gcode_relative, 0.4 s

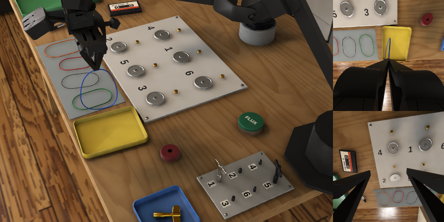R 296 -99 148, 1 -3 -100, -7 100 -3, 66. L 499 205 165, 0 0 -100, -1 100 0, 0. Camera 591 932 708, -23 -69 -68, -94 33 -2

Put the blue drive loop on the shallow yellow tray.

T2 G91 G1 X-0.7 Y-1.0 Z-15.9 A0.3 B0.2 C0.4 S0.0
